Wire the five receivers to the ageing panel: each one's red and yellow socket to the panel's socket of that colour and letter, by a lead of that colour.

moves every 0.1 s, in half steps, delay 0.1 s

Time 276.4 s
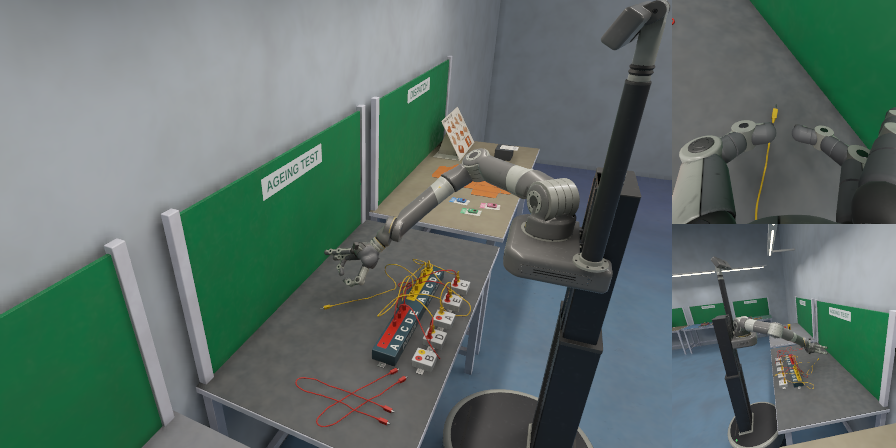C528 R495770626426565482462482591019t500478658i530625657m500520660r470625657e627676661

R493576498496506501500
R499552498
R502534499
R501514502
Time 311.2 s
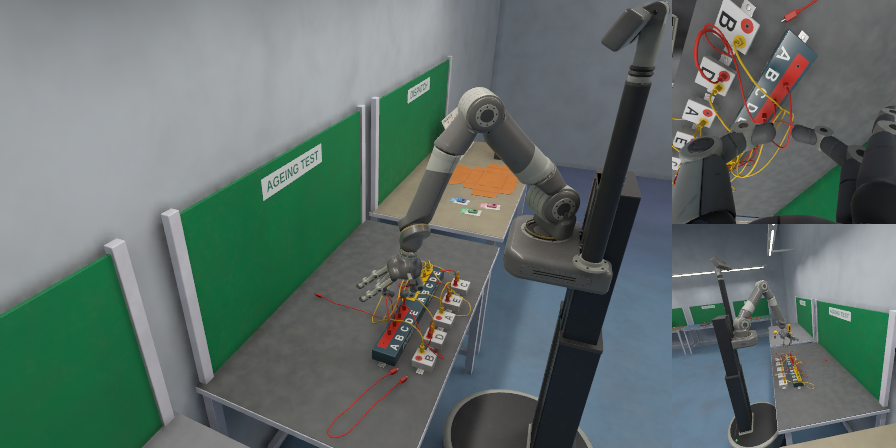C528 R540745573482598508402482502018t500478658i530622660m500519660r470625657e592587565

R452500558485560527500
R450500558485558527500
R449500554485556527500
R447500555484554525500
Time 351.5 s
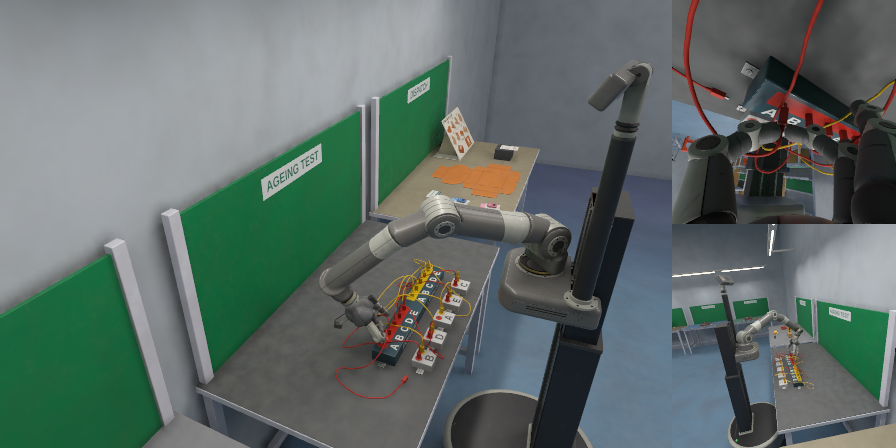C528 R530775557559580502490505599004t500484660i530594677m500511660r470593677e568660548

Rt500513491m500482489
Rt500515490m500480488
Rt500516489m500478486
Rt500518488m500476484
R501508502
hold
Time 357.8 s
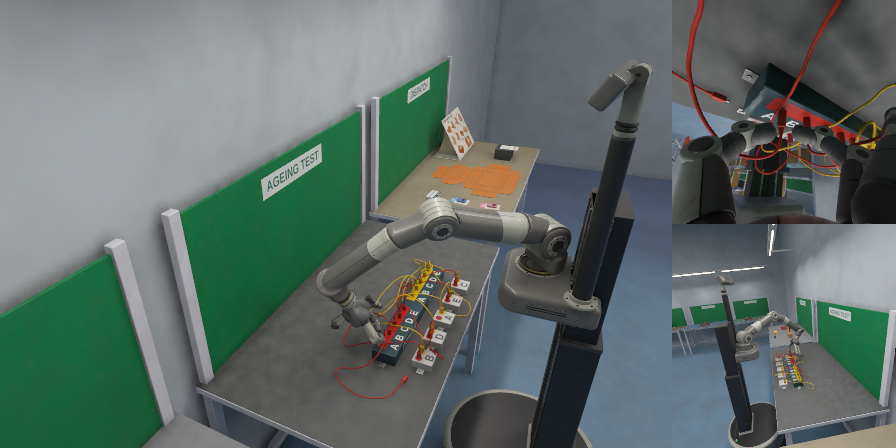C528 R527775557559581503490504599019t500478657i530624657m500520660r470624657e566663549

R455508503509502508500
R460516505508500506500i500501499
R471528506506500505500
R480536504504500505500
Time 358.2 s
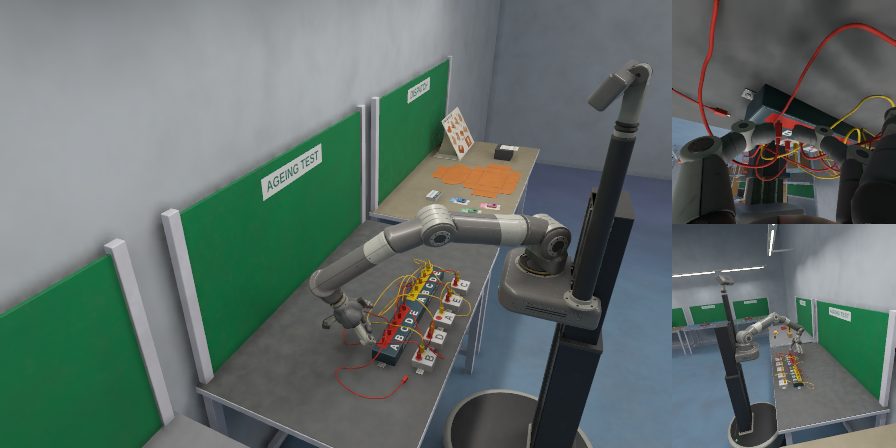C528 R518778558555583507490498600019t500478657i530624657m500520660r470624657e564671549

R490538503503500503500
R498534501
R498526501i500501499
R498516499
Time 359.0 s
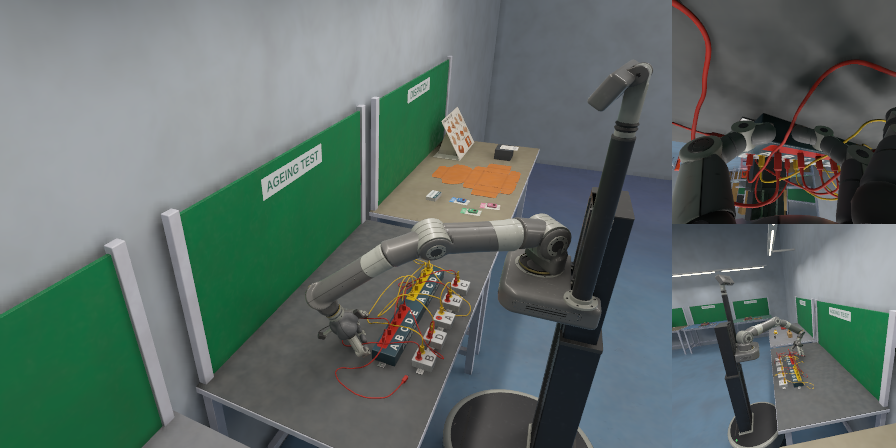C528 R515787556554584508491496599019t500478657i530625656m500520660r470624657e563680549

R491498484
R492500488
R496500493
R499500498
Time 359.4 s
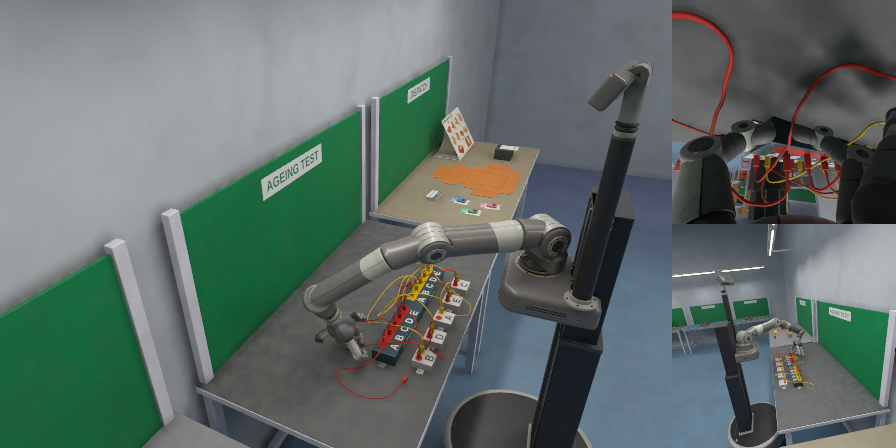C528 R513787553554584508491496599019t500478657i530625656m500520660r470624657e563682549

hold
hold
R496500493
R494500485498498501500i500500501
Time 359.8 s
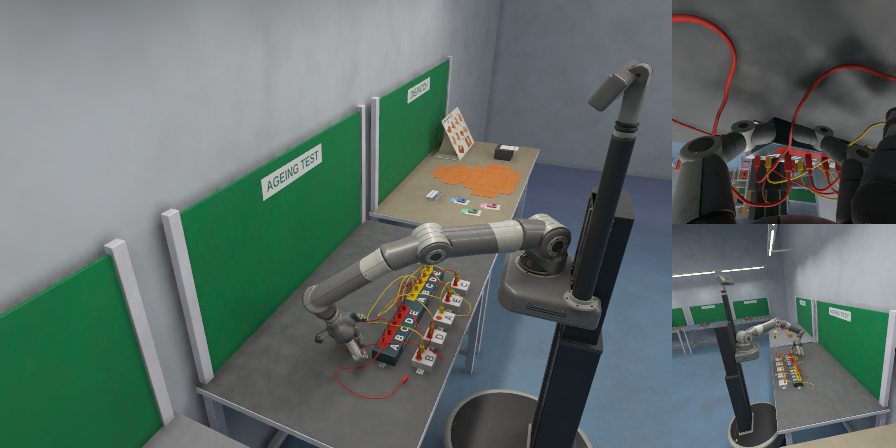C528 R513787552554584508491496599019t500478657i530625656m500520660r470624657e562682549

R493500481
R493500481
R493500481
R493500483
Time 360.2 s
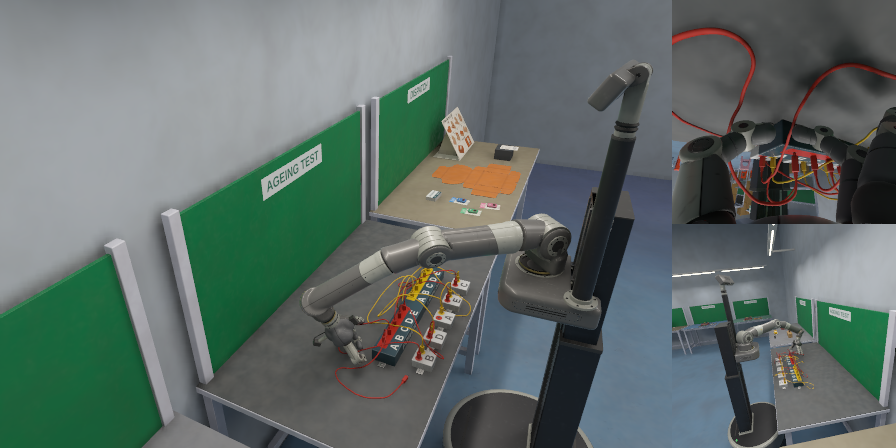C528 R511787548553584508490497599019t500478657i530624658m500520660r470624657e562685548

R497500490
hold
R500500500
Rr500501500
hold
R500496506
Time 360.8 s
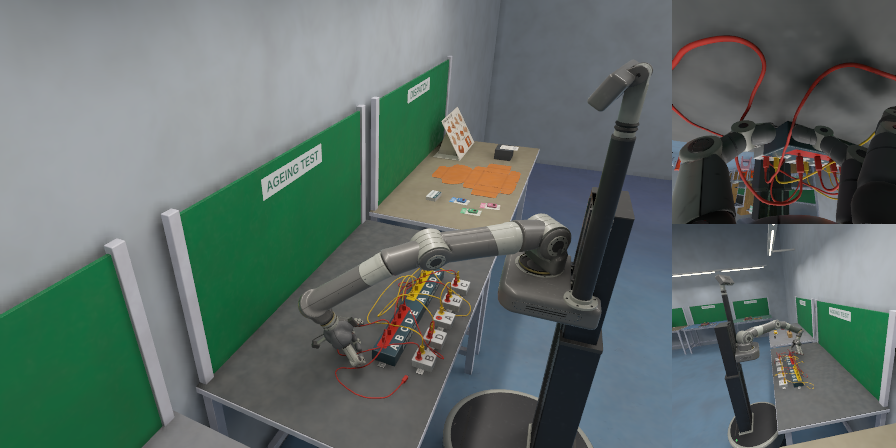C528 R510787547553584508490497599019t500478657i530623658m500520660r470625656e562686548

R499490513502500499500r500499501
R501474512
R504460507i500502498
R512456511497500505500
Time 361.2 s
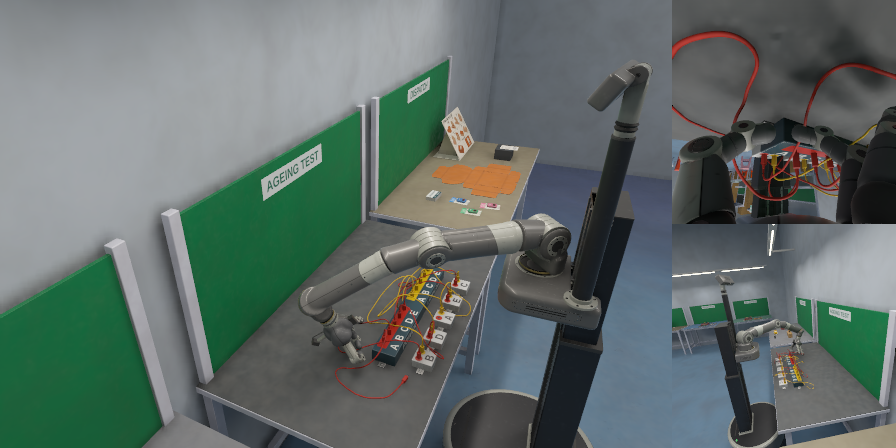C528 R510783549554584509490496599019t500478657i530623658m500520660r470625657e563681548

R522462519497500511500
R530464525496500516500
R542470523495500520500e537388483
R551478525495500520500e544392487
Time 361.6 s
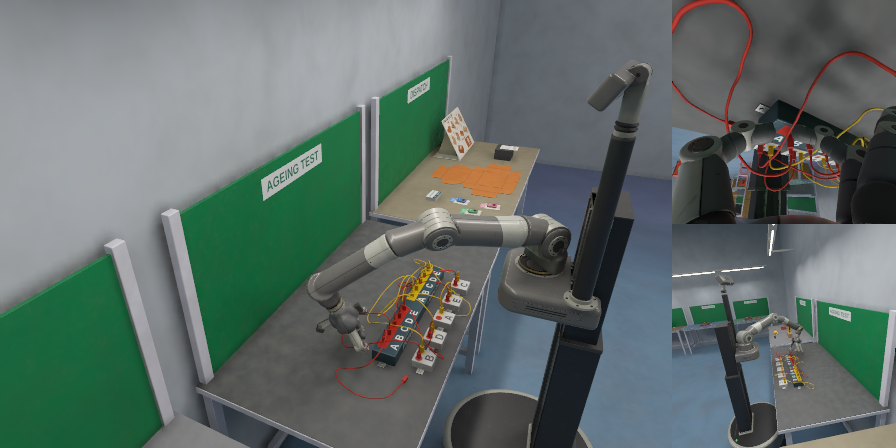C528 R516776553546589506490498600019t500478657i530623659m500520660r470625657e569659544

R554486522497500520500e545408489
R552498514497500520500
R539504505498500513500
R520504503
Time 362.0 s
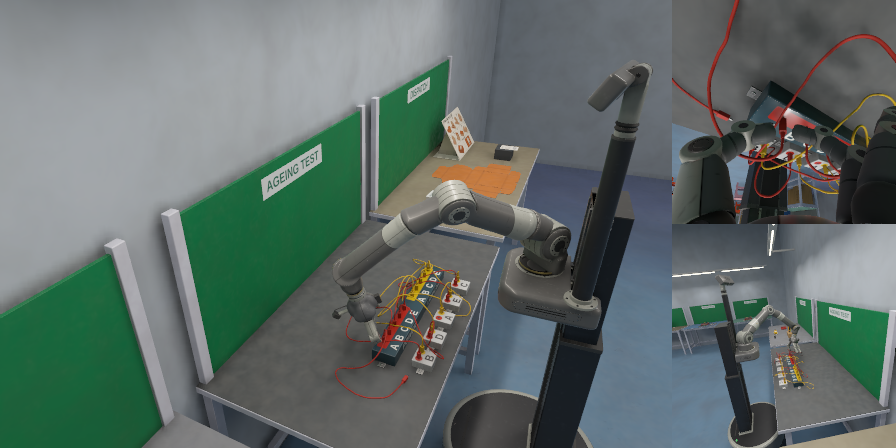C528 R527774557532595503490500600019t500478657i530623659m500520660r470625657e578642543

R504502501
Rr500499501
hold
R504502501501500502500
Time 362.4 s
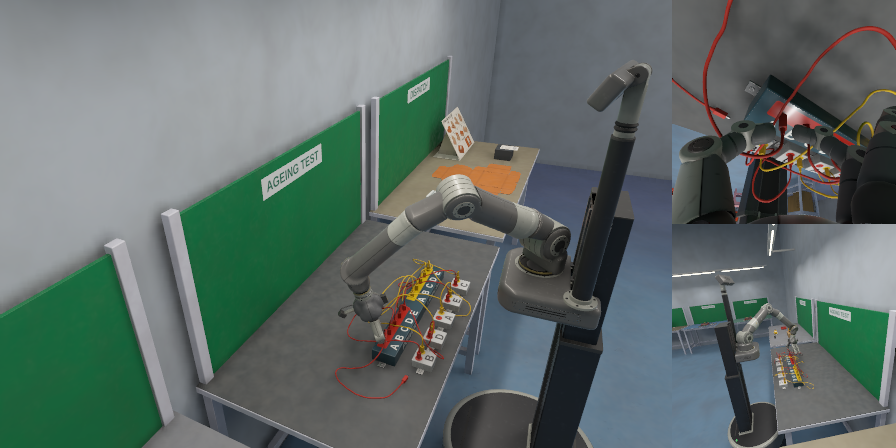C528 R528774557531595503490500600019t500478657i530623659m500520660r470625657e578642542

R515506502
R519506501t500505500i500502498m500495500
R513504501
R504502501502500499500m500495500
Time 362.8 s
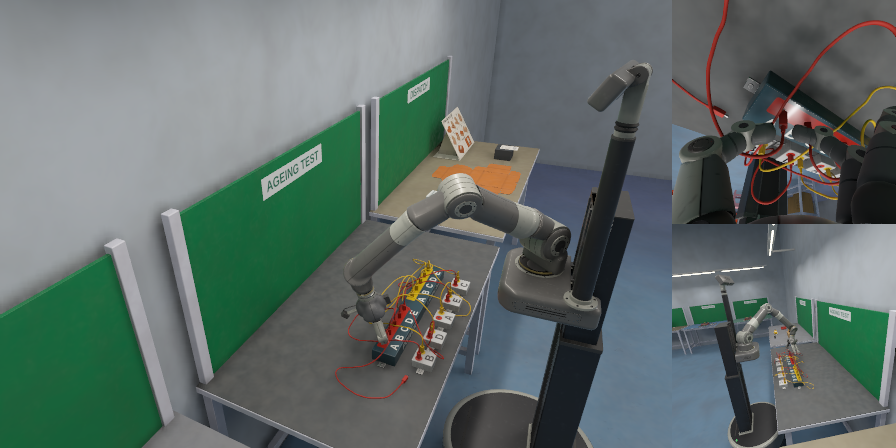C528 R530775557530595503490500600015t500480658i530622659m500518660r470625657e579640542

Rt500504500m500495500
Rm500495500
Rt500503500m500495500
R501500502t500504500m500495500
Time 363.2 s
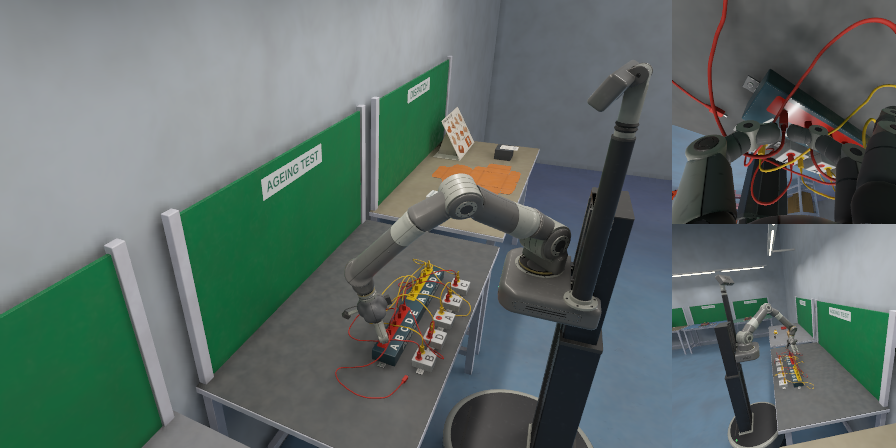C528 R531775557531595504490499600005t500484658i530622660m500512660r470625657e579641541

Rt500504500m500495500
Rt500499500m500499500
Rt500505496i500501499m500490494r500498502
R500502500t500511493i500497502m500482488r500494505
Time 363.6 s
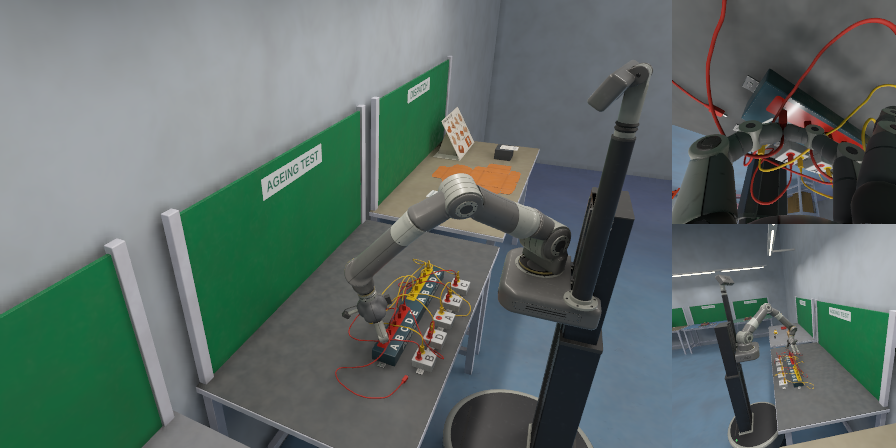C528 R531775557531595504490499600002t500485658i530622660m500510661r470625657e579641541

R500506500t500515491i500494505m500477484r500491507
R500510500i500492506r500492507
R502514499i500494504r500492506
R502516499i500496503r500492506
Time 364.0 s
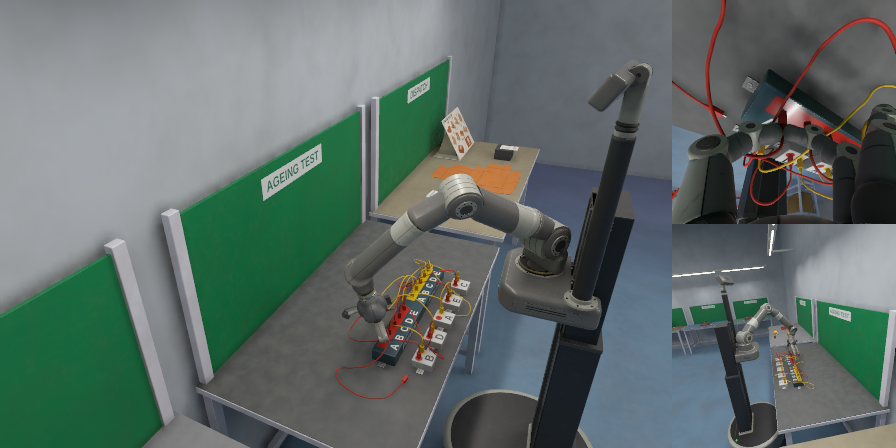C528 R531776557530595504490499600000t500486657i530612667m500509660r470617664e579641541

R502518499i500499501r500492506
R502522499i500501499r500492505
R504524499
R502520499r500497502
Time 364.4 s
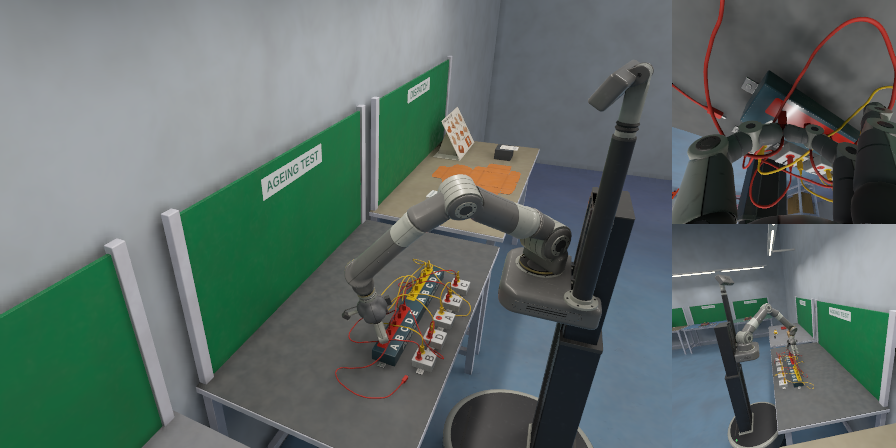C528 R530777557530595504490499600000t500486657i530607671m500509660r470608670e578642541

Ri500497502r500495503
Ri500495503r500495503
Rr500497502
Ri500499501r500498501
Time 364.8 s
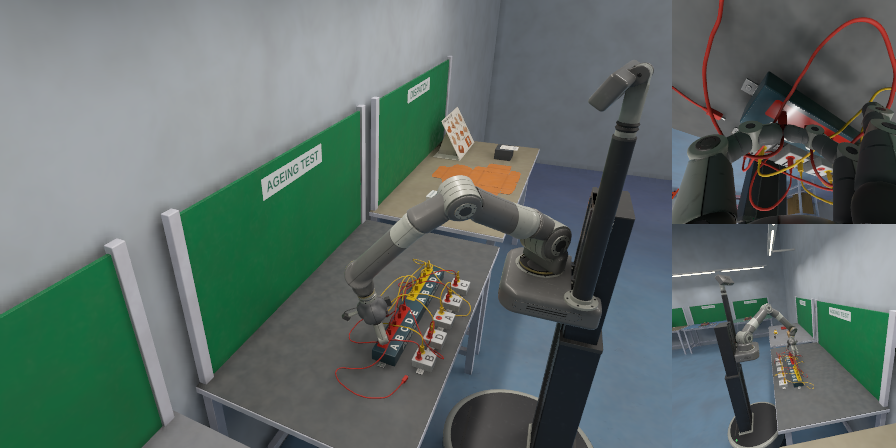C528 R530777557530595504490499600001t500486657i530604673m500510660r470603673e578642541

Ri500499500r500498501
Rr500499500
Ri500502498r500498501
Ri500499500r500498501
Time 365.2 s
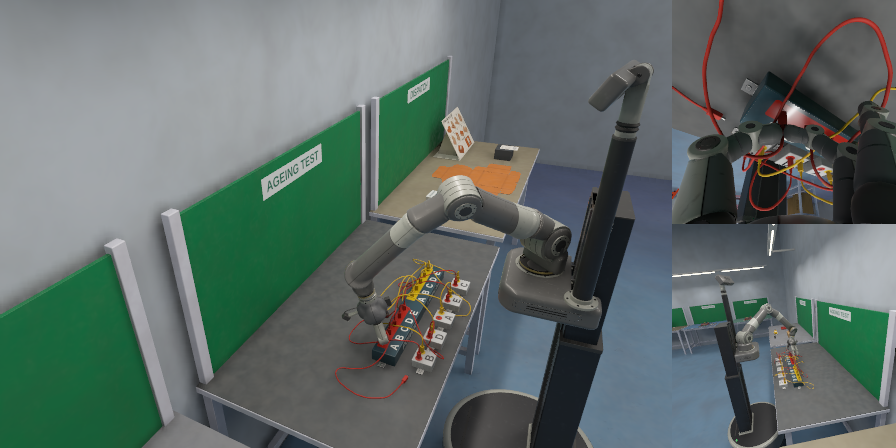C528 R530777557530595504490499600001t500486657i530601674m500510660r470602673e578642541

Ri500496502r500497502
R504520501
R504522501i500495502r500498501
R504524501r500500499
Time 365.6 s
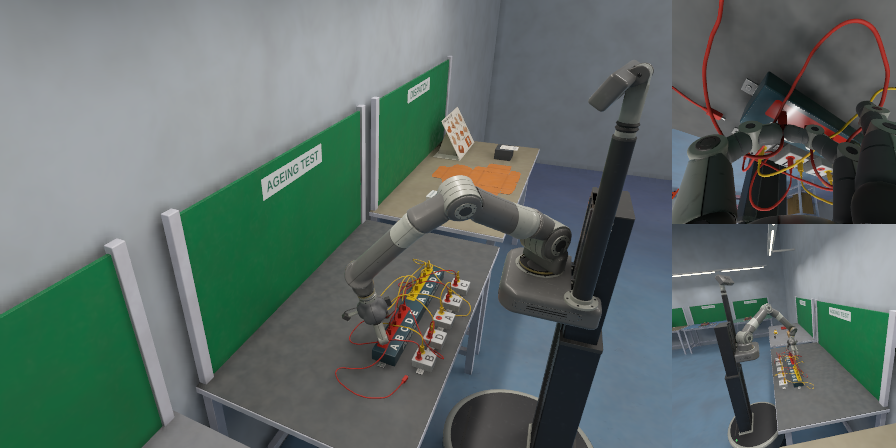C528 R530777557530595504490499600001t500486657i530599675m500510659r470600675e578642541

R504526501
Ri500498501r500499500
R504526501r500495502
hold
hold
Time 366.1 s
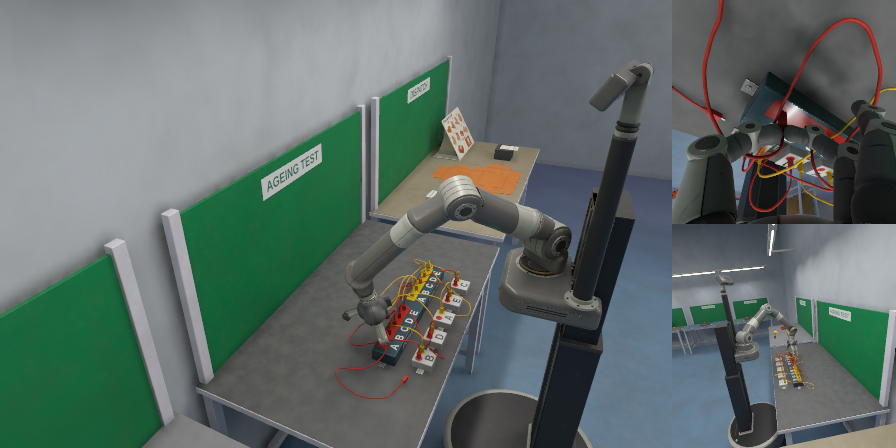C528 R531778557530595504490499600001t500486656i530594677m500510659r470596675e578642541

hold
R504520501
R504514501t500514493i500501499
R504508501t500509496i500508496m500484491r500506497
R504504501t500500499i500519490m500498497r500517491
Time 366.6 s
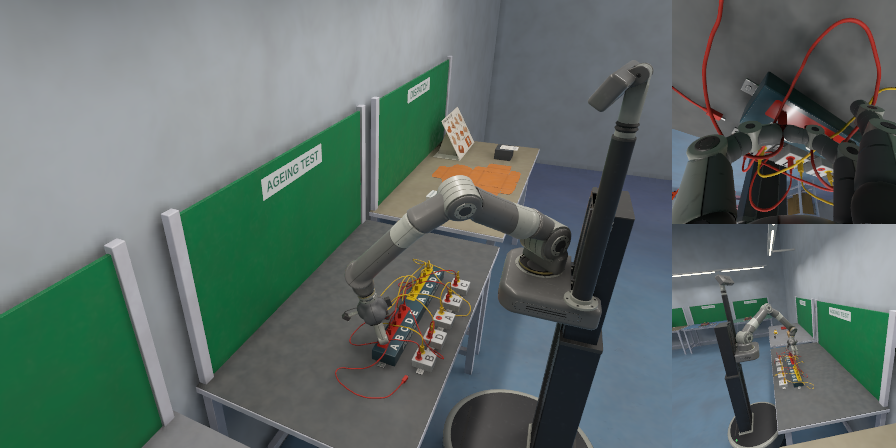C528 R530777557530595504490499600001t500486657i530595676m500509659r470597675e578642541

R504502501t500494501i500521488m500509501r500522487
R502498501t500492502i500518488m500511501r500523484
R498484501t500492502i500514489m500512502r500517486
R493466498t500493502i500511491m500505501r500509492
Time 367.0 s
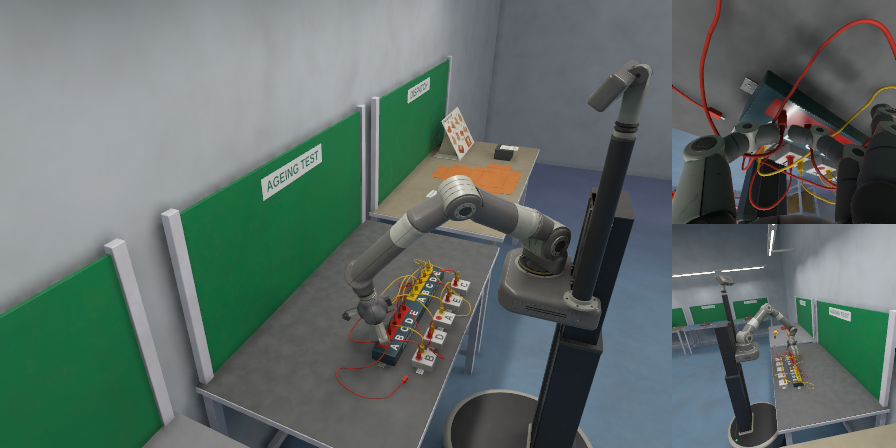C528 R531776557531595504490499600016t500480658i530617663m500519660r470623659e579641541

R488442489t500498500r500502498
R489426482498500501500m500499500
R494432481489500499500t500501500
R499448482479500498500
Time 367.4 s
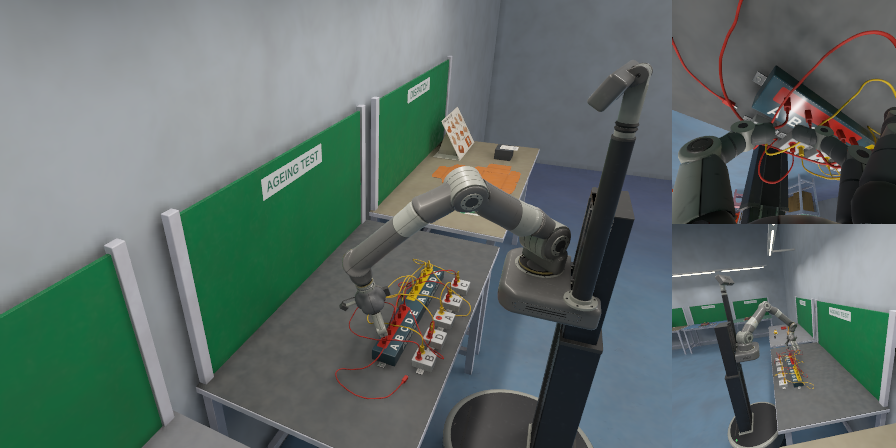C528 R529762554530595501490502599019t500478657i530624657m500520660r470625656e584634543

R500450477470500496500
R502444470463500496500
R503440468462500496500
R503444468465500495500
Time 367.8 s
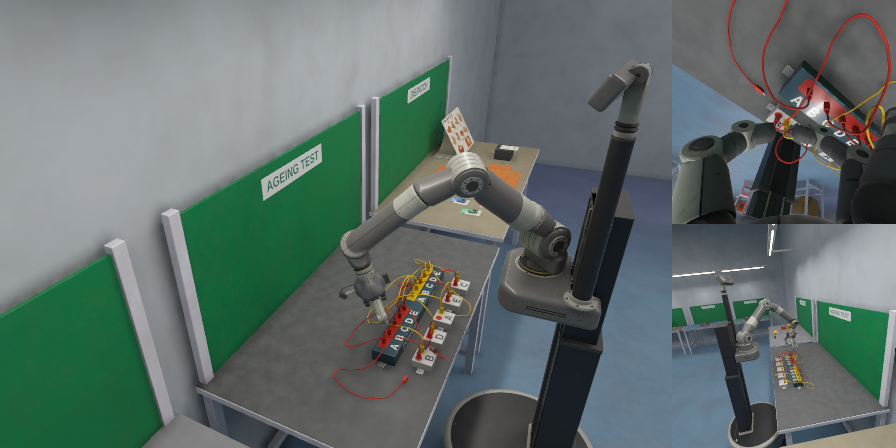C528 R529750547532592478490527596018t500478658i530624657m500520660r470625657e586627554

R502466477480504495500
R501490487496510493500
R502502487509518489500
R504502486516526485500
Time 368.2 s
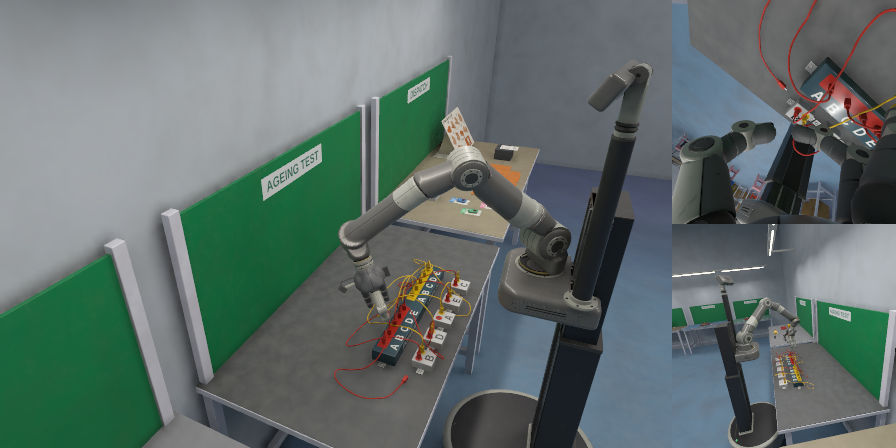C528 R530745543535589470499532595018t500478658i530624657m500520660r470625657e586627556

R505500482522534483500
R505500480528538482500
R505500476532540480500
R505500476534540480500
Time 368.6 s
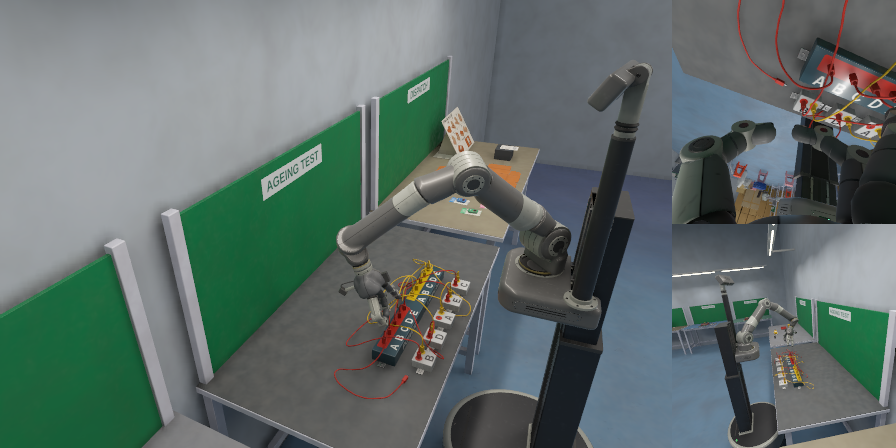C528 R531745539540589478529510595018t500478658i530624657m500520660r470625657e585629549

R505500476534540482500
R505500476537540483500
R505500476539538485500
R505500474540538486500
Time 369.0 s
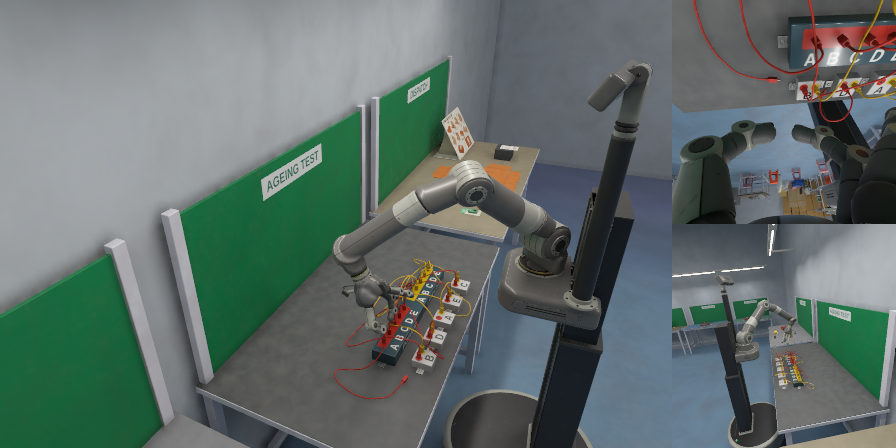C528 R532745534546588490556480580018t500478658i530624657m500520660r470625657e585633540

R505502474540538488500
R505502474543536490500
R505502476545534491500
R505500474546534493500
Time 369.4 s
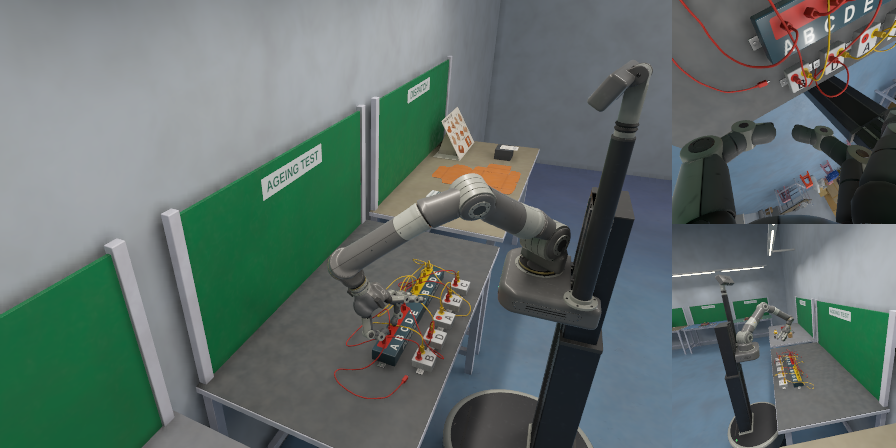C528 R534745529552585505572453551018t500478658i530624657m500520660r470625657e584640531

R505500474546534495500
R505502476549532498500
R505502476551530502500
R507502473551530504500
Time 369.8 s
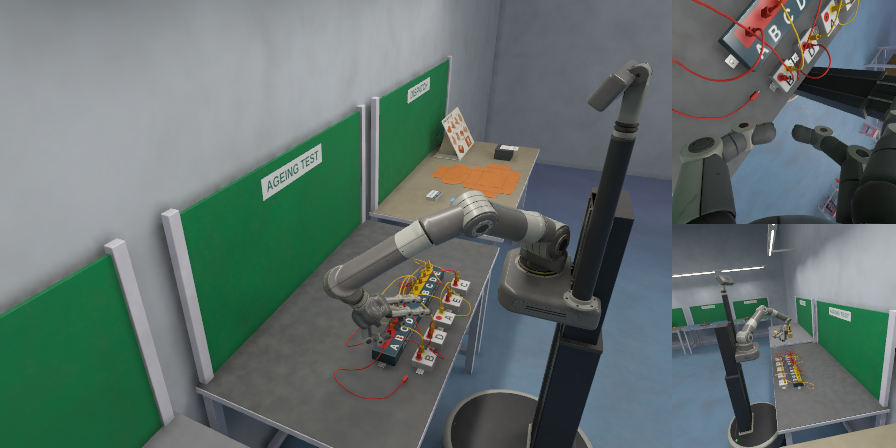C528 R535745523556580522580441511018t500478658i530625657m500520660r470625657e584648522

R507506473550530508500
R505516476551528512500
R505534476552526514500
R507556475553524516500
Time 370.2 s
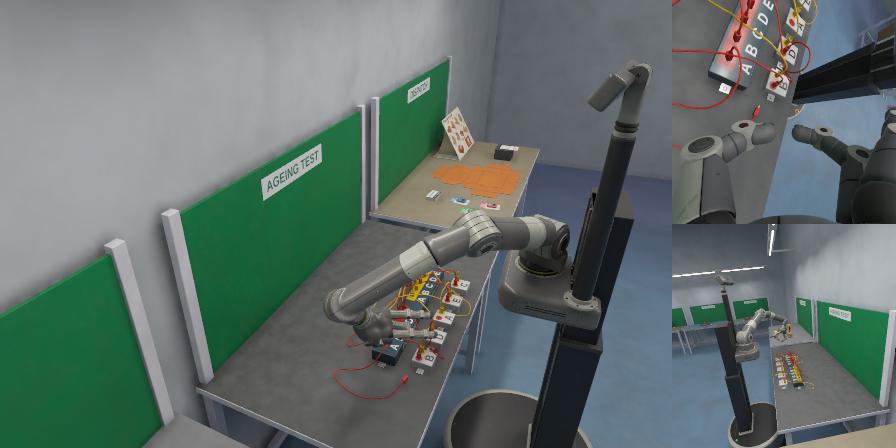C528 R536749518556572540583451471018t500478658i530625657m500520660r470625657e585659514

R507578475549520519500
R506594477544518523500
R506602484535514519500
R505602488525510516500
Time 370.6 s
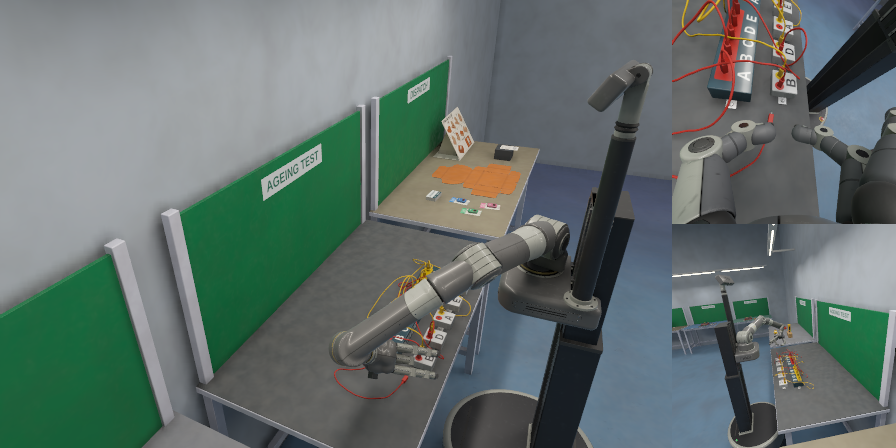C528 R537768513553564555582477448018t500478658i530625657m500520660r470625657e584681506

R502590493513506511500
R501572498
R500548500501500502500
R500530500
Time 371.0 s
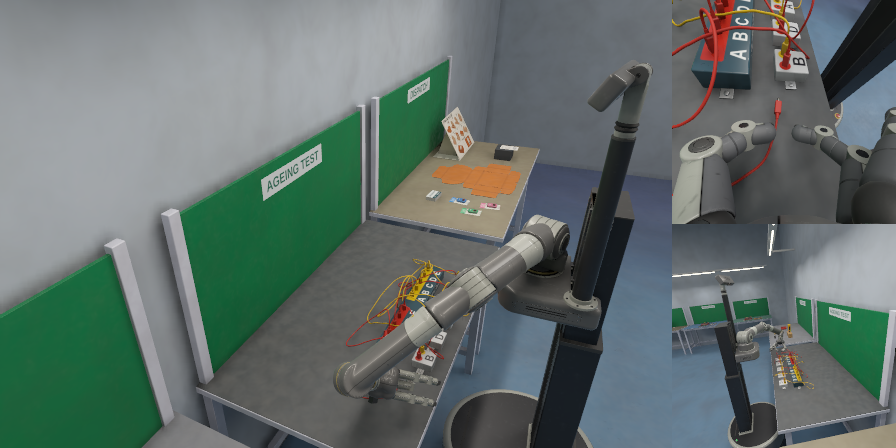C528 R538784513551563558582485444018t500478658i530625657m500520660r470625657e583696507

R500514500
R500504500498500501500
hold
hold
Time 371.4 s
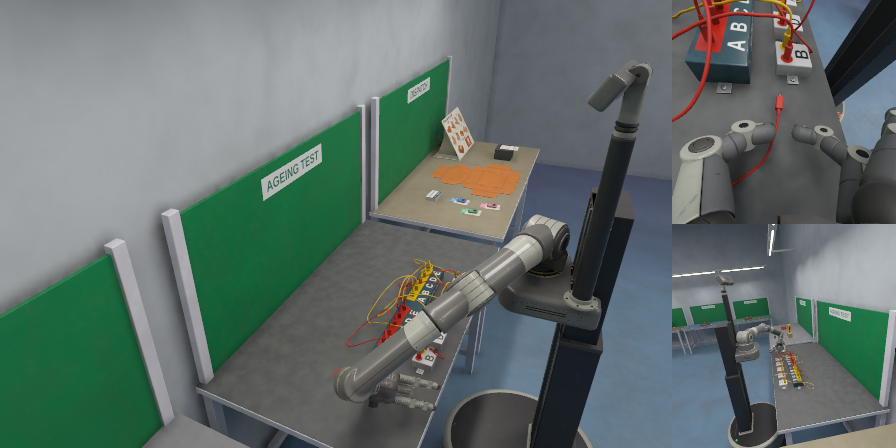C528 R538786513551563558582485444018t500478658i530625657m500520660r470625657e583697507

R502498506
R506498515
R515504525498502501500
R521510531
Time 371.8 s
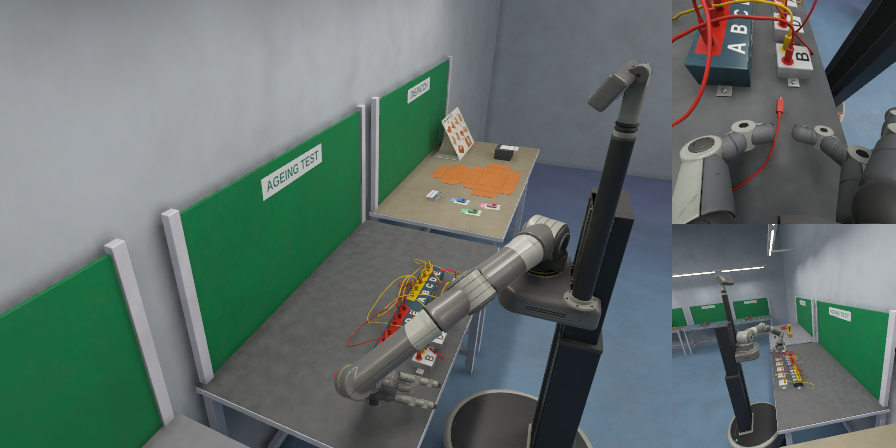C528 R539787516552564557581485444018t500478658i530625657m500520660r470625657e584694506

R520516534
R517518529501500502500
R512522519
R508520512
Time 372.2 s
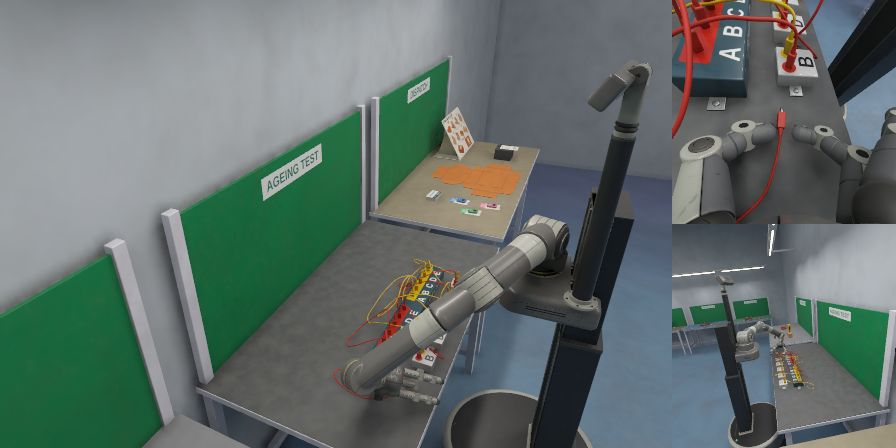C528 R543791522551564557581485443018t500478658i530625657m500520660r470625657e587691503

R504516505500500500500
R501510502
R500506500
hold
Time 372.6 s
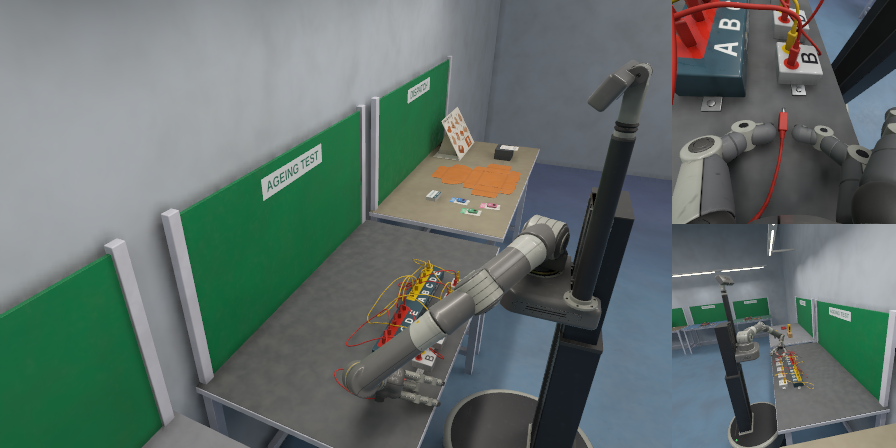C528 R543793523552564557581485443018t500478658i530625657m500520660r470625657e587693503

hold
Rt500504500m500496500
Rt500505500m500495500
Rm500495500
Rt500504500m500495500
Rt500503500m500495500
